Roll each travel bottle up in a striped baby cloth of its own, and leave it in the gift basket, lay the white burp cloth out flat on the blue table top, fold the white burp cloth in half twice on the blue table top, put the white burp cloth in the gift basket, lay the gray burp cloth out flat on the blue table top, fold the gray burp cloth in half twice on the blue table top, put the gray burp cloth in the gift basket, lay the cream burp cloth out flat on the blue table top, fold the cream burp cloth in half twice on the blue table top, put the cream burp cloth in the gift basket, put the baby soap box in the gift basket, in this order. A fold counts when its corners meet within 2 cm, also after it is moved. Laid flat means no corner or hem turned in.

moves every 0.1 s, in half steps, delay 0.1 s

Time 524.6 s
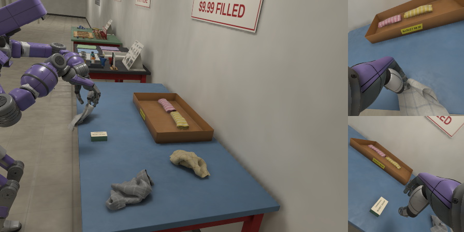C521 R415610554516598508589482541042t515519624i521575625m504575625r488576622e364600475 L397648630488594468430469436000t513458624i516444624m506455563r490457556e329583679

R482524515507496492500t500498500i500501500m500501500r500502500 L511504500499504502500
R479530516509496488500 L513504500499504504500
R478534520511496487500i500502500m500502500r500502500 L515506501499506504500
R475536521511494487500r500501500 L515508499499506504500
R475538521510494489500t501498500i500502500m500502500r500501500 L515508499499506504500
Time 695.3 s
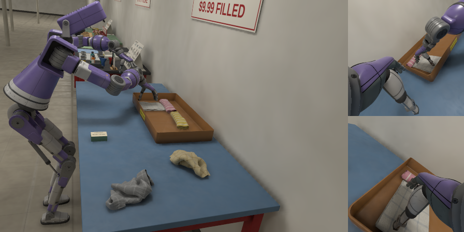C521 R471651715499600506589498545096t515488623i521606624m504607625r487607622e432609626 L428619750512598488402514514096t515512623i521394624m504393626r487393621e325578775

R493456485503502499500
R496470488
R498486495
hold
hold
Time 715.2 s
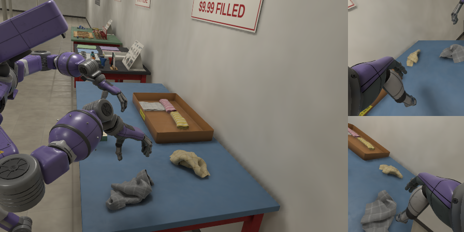C521 R484617456509599513586486550073t515503624i521590625m504591625r487591622e436590367 L446616551514599490401514501073t515497625i521409625m504409625r488408621e347578587

B499496501
hold
hold
hold
hold
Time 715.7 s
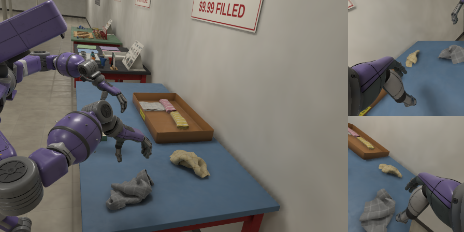C521 R484616455509599513586486550073t515503624i521590625m504591625r487591622e437590366 L446616550514598490401514500073t515497625i521409625m504409625r488408621e346578586

hold
R500498494 L504502489500502500500t500501500i500501500r500501500
R500496489502498501500t500502500i500499500r500499500 L507502475501506503500t500496500i500503500m500502500
R501494481502496501500t500501500m500499500 L511504457503510503500t500499500i500501500r500501500
R501494475503496499500t500502500i500498500m500498500r500498500 L516506444503512503500t500497500i500502500r500502500
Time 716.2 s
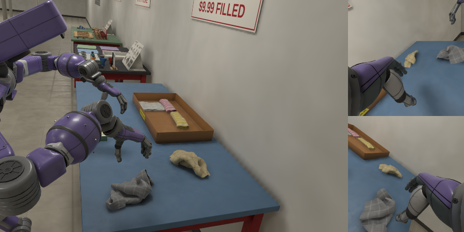C521 R484616453508599514585486551071t515504624i521590625m504591625r487590622e435589364 L447617546512599490401513504069t515495625i521411625m504410625r488409621e350578586

R500492470503494499500t500505500i500497500 L521512431502516505500t500492500i500506500m500503500
R500492466504494501500t500502500i500498500m500498500r500498500 L524516424502518505500t500501500i500501500m500501500r500502500
R500490464504494501500t500505500i500497500 L528520419504518506500t500496500i500503500m500503500
R500490464504494501500t500501500i500499500m500498500r500498500 L527522420504518506500t500502500i500499500m500502500r500502500e575504481
R502490465503492499500 L526524422504518506500t500497500i500502500m500501500e575502476
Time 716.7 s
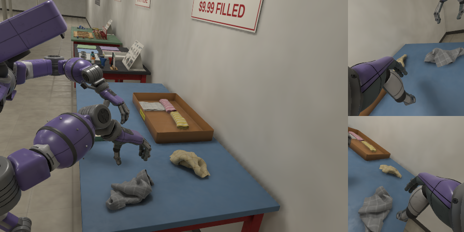C521 R484613444507598518582484555063t515509624i521586625m504587625r487588622e427585356 L454622524505600492403507522062t515492625i521415625m504413625r488412621e368581583

R502488467504492500500i500499500m500498500r500498500 L528524423505516504500t500500499i500501500m500502500r500502500
R502490467504494501500 L530528426505516504500t500497500i500503500r500502500
R504488467504494501500t500501500m500498500r500498500 L530532426504514506500t500500499i500501500m500502500r500502500
R503490469504494501500i500499500 L531536428505514504500
R503490469504492500500i500499500m500498500 L530538430505514504500r500502500e565514456
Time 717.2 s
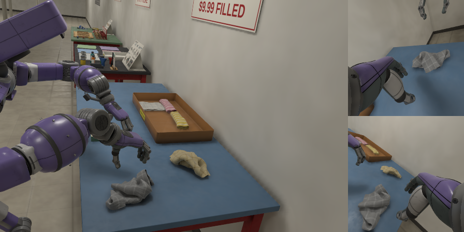C521 R485610436506598521578482559061t515509624i521585625m504585625r487585622e420580351 L461629506500600496406501534059t515490624i521417625m504415625r488415621e388584573

R503490469504492500500 L531542433503514503500t500500501m500501500e560514454
R502490471504494501500m499500500r500499500 L531546435503512503500t500498501i500501500m500502500r500502500
R501490473502494501500t500501500i500499500m500499500 L531552439505512504500t500494500i500503500m500501500
R503490474502494501500m500500501 L530552441506512502500t500498500i500502500m500502500r500502500
R504490478504494501500t500506500i500497500m500499500 L528548448504510501500t500496500i500503500m500502500
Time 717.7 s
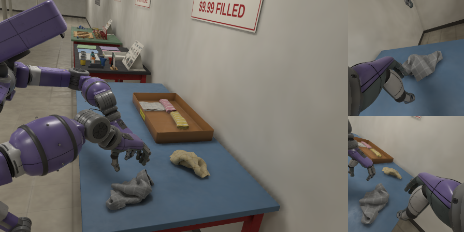C521 R485608428505597524575481564059t515510624i521584625m504584625r488584622e414576348 L469642489496600500411496545054t515487624i521419625m504417625r488417621e403590560

R502492482504494500500t500501500i500499500 L523542460504506501500t500501500i501500500
R501494485 L517534470504506501500i500499500
R502496490502498501500 L512522479i500499500
L507512488
hold
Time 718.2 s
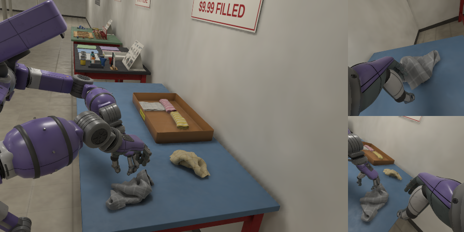C521 R486606425503596527572479566057t515511624i521583625m504583625r488584622e412575347 L473650482494600503413494548054t515487624i521419625m504419625r488418621e408594552

hold
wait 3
L501500503
hold
hold
hold
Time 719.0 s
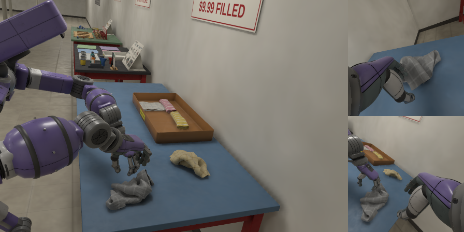C521 R486606425503596527573479566057t515511624i521583625m504583625r488584622e412575347 L473650482495600503413494548054t515487624i521419625m504419625r488418621e408594552

L500504500
L498510499
L497518501e500502500
L497524501
L499528502
L498532499
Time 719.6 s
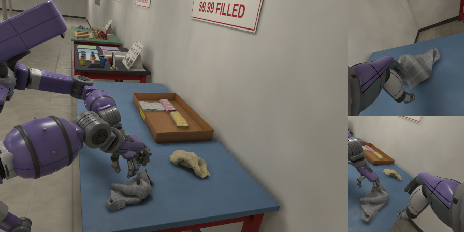C521 R486606425503596527573479566057t515511624i521583625m504583625r488584622e412575347 L473654482495600503413494548054t515487624i521419625m504419625r488418621e408595552

L498530499
L497526501
L499520502
L499514502
hold
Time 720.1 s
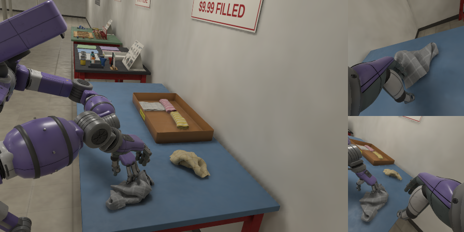C521 R486606425503596527573479566057t515511624i521583625m504583625r488584622e412575347 L472660482495600503413494548054t515487624i521419625m504419625r488418621e407599551

L500504500
hold
hold
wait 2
L500502500
L500504500
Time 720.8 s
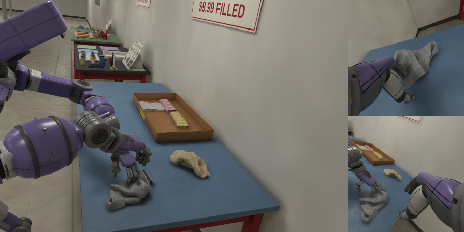C521 R486606425503596527573479566057t515511624i521583625m504583625r487584622e412575347 L472661482495600503413494548054t515487624i521419625m504419625r488418621e407599551

hold
L500504500
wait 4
L500502500
hold
L500504500
hold
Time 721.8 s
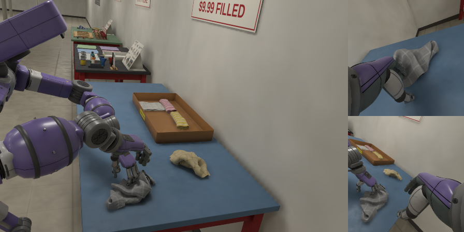C521 R486606425503596527573479566057t515511624i521583625m504583625r487584622e412575347 L472662482495600503413494548054t515487624i521419625m504419625r488418621e407600551

L497502503500496500500
L491502507500490500500m500499500
L486504514500484500500
L483504517502478501500
L480502520502472501500
L477504521500470500500i500501500m500501500
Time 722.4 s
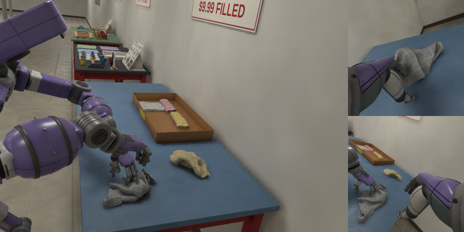C521 R486606425503596527573479566057t515511624i521583625m504583625r488584622e412575347 L469662485495600502407495536054t515487624i521418625m504418625r488418621e404602553

L475504523500470500500
L475504523500470500500
L473504520499470502500
L471504521499472502500
L470504519502472501500
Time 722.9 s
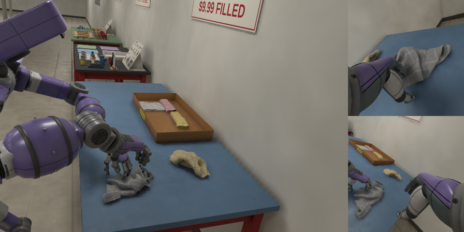C521 R486606425503596527573479566057t515511624i521583625m504583625r487584622e412575347 L462662491495600500400495508054t515487624i521419625m504418625r488418621e399605557

R500500500 L470506519502474501500m499501500
L468506516502476501500
L467504515500476500500
L465506513500478500500
L466506511501480503500
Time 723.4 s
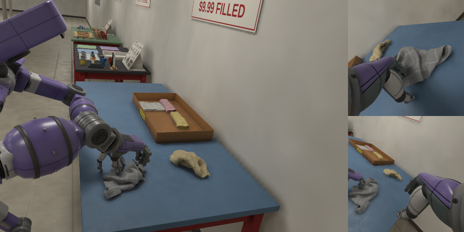C521 R486606425503596527573479566057t515511624i521583625m504583625r488584622e412575347 L455663495497600499401497488054t515487624i521419625m503419625r488418621e395609559

L465506508501482503500
L463506508502484501500i499501501m500501501
L462506505500486500500m501501501
L463506503499488502500
L460506500501490503500i500502500
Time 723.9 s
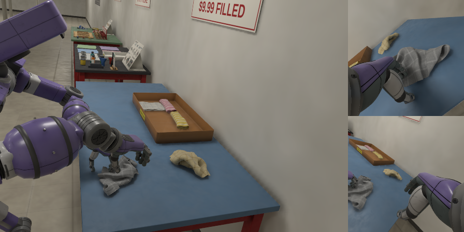C521 R486606425503596527573479566057t515511624i521583625m504583625r488584622e412575347 L446663496499600499404499473054t515487624i521418626m504419626r488418621e392612560

L460506498501492503500m500501500
L461506496502494501500i500503499
L459506496502494501500
L459506496
L460506494500496500500
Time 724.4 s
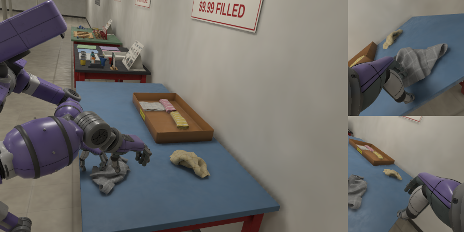C521 R486606425503596527573479566057t515511624i521583625m504583625r488584622e412575347 L437663496500600500406500467053t515487624i521420625m504419626r488418621e389616560

L464510493503498491500
L470514493508500479500
L470514493510500472500i501500500m500501500
L473514492512500473500
L477514492512500473500i500499500m499502499
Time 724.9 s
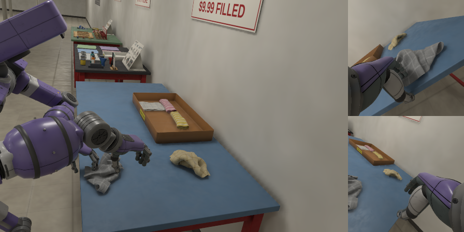C521 R486606425503596527573479566057t515511624i521583625m504583625r488584622e412575347 L429665495519598507408520466053t515487624i521420625m504418626r488418621e385622558

L479514492510500472500
L481514495511500470500
L482514496511500470500m500501500
L484514496510500472500
L485514494510502472500
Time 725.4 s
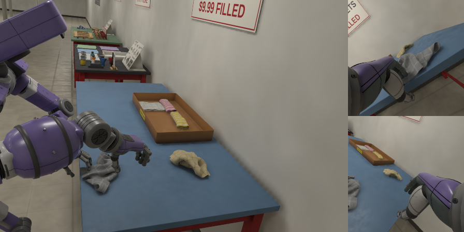C521 R486606425503596527573479566057t515511624i521583625m504583625r488584622e412575347 L425667494542589515416545469054t515488624i521419625m503419625r488418621e382629553

L487516495510500472500
L491516497511500470500
L492516499513500471500
L494516500512500473500m501502500
L496516500510500474500m501502501
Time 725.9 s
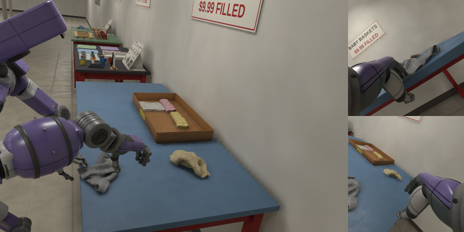C521 R486606425503596527573479566057t515511624i521583625m504583625r488584622e412575347 L424670493564573524432569475055t515488624i521418625m504418625r488418621e380634548

L498514499509500476500
L500512500508500479500m500504500
L500510500506500485500i500503501
Lm500505499
Li500504500m500506499
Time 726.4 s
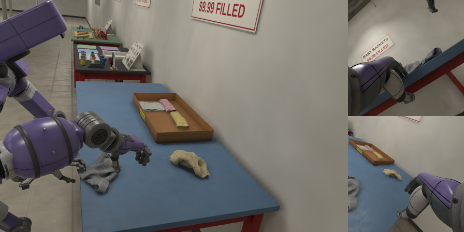C521 R486606425503596527573479566057t515511624i521583625m504583625r487584622e412575347 L423671493577557528447582480056t515487624i521417626m504416626r488418621e376638545

hold
Lm500506499
Li500504499
Lm500506499
L500504500i500505500m500507499
L496504499
L492504497
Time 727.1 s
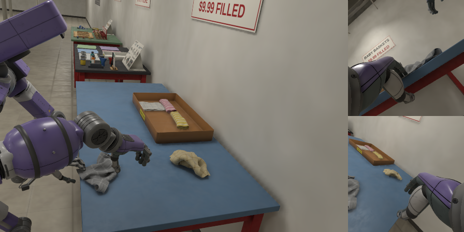C521 R486606425503596527573479566057t515511624i521583625m504583625r487584622e412575347 L423671493577557528447582480054t515487624i521418625m504418625r488418621e376638545

L491504497
L490504498
L494504500
Lm500506499
hold
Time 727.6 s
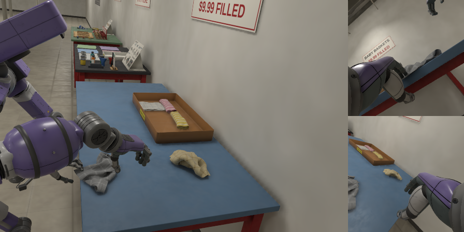C521 R486606425503596527573479566057t515511624i521583625m504583625r487584622e412575347 L421671492577557528447582480054t515487624i521419626m504419625r488418621e374639545

hold
Le489504502
hold
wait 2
L508498503502502501500t500498500i500505500m500503500r500502500
L514492503t500496500i500503500m500502500r500506500e494498511
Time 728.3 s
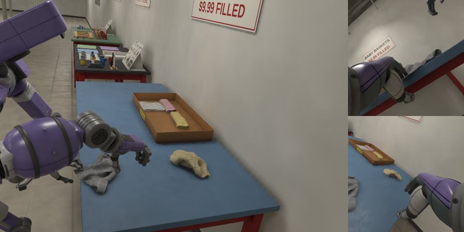C521 R486606425503596527573479566057t515511624i521583625m504583625r487584622e412575347 L421671493577557528447582480053t515487624i521419626m504419625r488418621e373639545

L516490504501504498500t500490499i500505499m500502500r500506500e490498511
L514490503t500496500i500504500m500504500r500503500e488498510
L512490502501504498500t500497500i500504500m500505500r500503500e490498509
L511492500501504498500t500497500i500504500m500505500r500505500e489500507
L508492501i500504500m500504500e489500507
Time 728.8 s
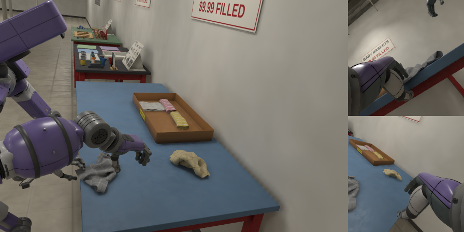C521 R486606425503596527573479566057t515511624i521583625m504583625r487584622e412575347 L425668493579556526447583483040t515481624i521426625m504425625r488425621e370639548

L508492501501502498500i500502500m500501500r500505500e489498507
L504492500501504498500t499500500i500501500m500501500r500501500e489500507
L502492501t500497500i500505500m500504500r500504500e486500508
L500494500499502502500e485502507
L500494500499502502500t500496500i500505500m500504500r500505500e485500507
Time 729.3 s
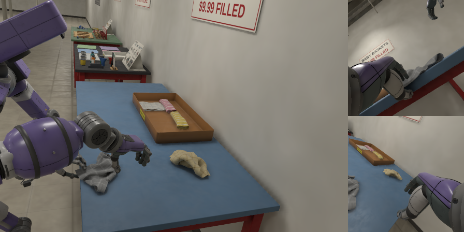C521 R486606425503596527573479566057t515511624i521583625m504583625r488584622e412575347 L426666493580555524448584484031t515477624i521432625m504430625r488431621e367639549

L500496500t500497500i500503500m500504500e485500507
L502494501500502500500t500497500i500504500m500504500r500504500e485500507
L500494500500504500500t500502500m500504500e485500507
L499494502t500498500i500501500m500499500r500504500e485500507
L500496500499502502500t500493499i500502499m500500499e485502505
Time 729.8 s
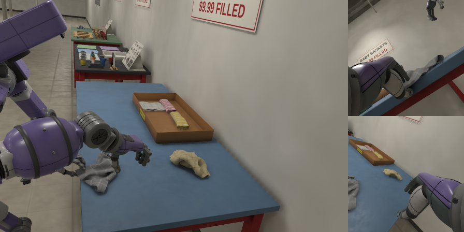C521 R486606425503596527573479566057t515511624i521583625m504583625r488584622e412575347 L426665493580556522446583485024t515475624i521437625m504436625r488437621e363639551

L500498500t500491499i500503499m500501500r500503500e484502503
L500498500499502502500m500502500
L500496500499502502500t500494499i500502500m500502500r500502500
L500496500t500494499i500502500m500502500r500502500
L500496500499500502500i500502500m500502500r500502500
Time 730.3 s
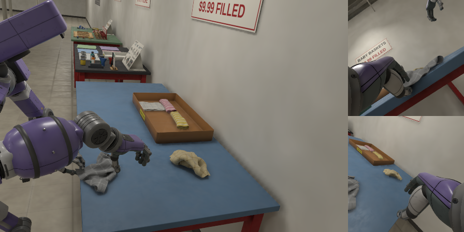C521 R486606425503596527573479566057t515511624i521583625m504583625r487584622e412575347 L426664493579558521444582485015t515469624i521441625m504437625r488441621e361639552

L500498500499500502500t500495499i500502500m500502500r500502500
L500498500499502502500t500495499i500502500m500502500r500502500
Li500502500r500502500
Lt500495499m500502500
L502500501i500502500r500502500
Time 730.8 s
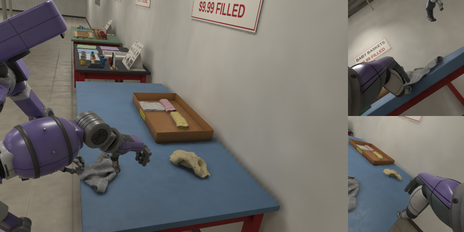C521 R486606425503596527573479566057t515511624i521583625m504583625r488584622e412575347 L425664493578559520443581486008t515466624i521445625m504441625r488445621e361639552

Lt500495499
Li500502500m500501500r500502500
Lt500494499m500501500
Lm500502500
Li500501500r500501500
Lt500494499i500502500m500502500r500502500
Lt501493498
Li500502499r500502500
Lt500493498m500501499
Lm500501500
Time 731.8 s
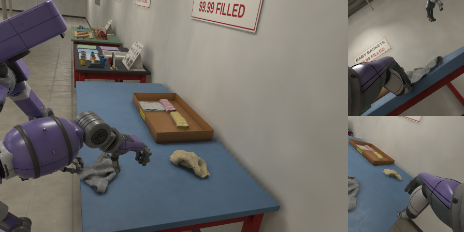C521 R486606425503596527573479566057t515511624i521583625m504583625r488584622e412575347 L425664493578559520443581485003t515465624i521449624m504445625r488449622e360639552

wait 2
L500498500t500497499i500497501m500499500r500496500
Lt500499500i500493501m500497500r500492500
L498498499t500501501i500493502m500496501r500492500
Lt500502501i500501501m500502501r500504500
Lm500504500r500504500
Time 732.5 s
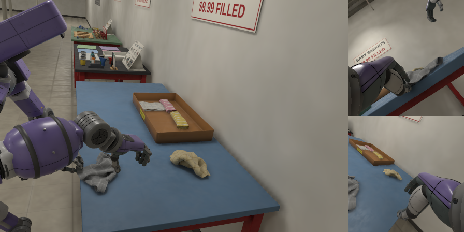C521 R486606425503596527573479566057t515511624i521583625m504583625r488584622e412575347 L425663492579559520443581485007t515465624i521443626m504442626r488443622e360639552

L500500500i500506500m500506500r500505500
Li500506500m500505500r500505500
Li500506499m500505500
Li500506499m500506500r500505500
Lt500494499m500501499
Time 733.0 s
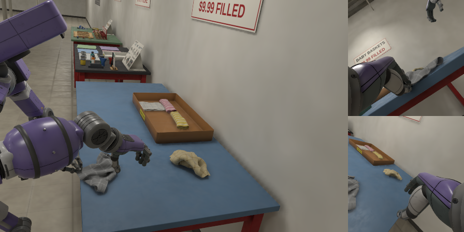C521 R486606425503596527573479566057t515511624i521583625m504583625r488584622e412575347 L425663492579559520443581486000t515466625i521452625m504452626r488452622e360639552

Lt501487496i499506498m500502498
Lt502481494i499509497m500502498
Lt502482493i499510496m500503498
Li499510496
Lt502482494i498510496m501504499
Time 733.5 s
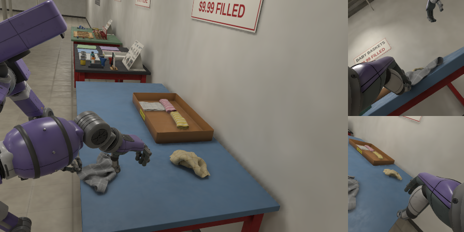C521 R486606425503596527573479566057t515511624i521583625m504583625r488584622e412575347 L425663492579559520443581486000t515463624i522453625m504452624r488453622e360639552

L504494501499502504500m501504499
L509484503495504507500
L516474508493506512500t502485495i499509496m500503498
L523466513490508516500t502488496i500507497m500502499
L529456515489512519500t502487496i500508497m500503499
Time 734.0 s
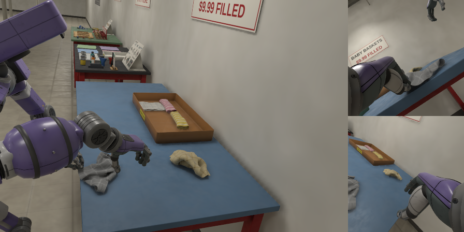C521 R486606425503596527573479566057t515511624i521583625m504583625r488584622e412575347 L428659494574566514436575484000t514462624i520451625m504451625r488453622e361635557

L534448517485514522500t502490497i500507497m500502499e523450549
L540442519485514522500t501492498i499506498e526442550
L544444520484514520500i499506498e523438547
L547444522484514520500t501491497
L546448521486514520500
